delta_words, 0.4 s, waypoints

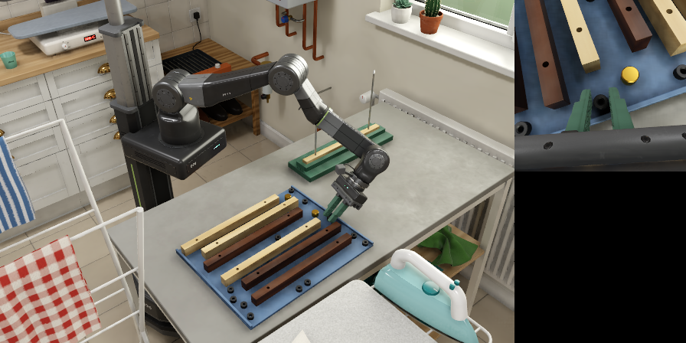R 180 1121 1247, -61 75 -27, -40 0 92, 21. Base. Camera 1146, -2 60 80, 100 4 0

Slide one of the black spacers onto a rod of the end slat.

R up 6 close 21 B500500500
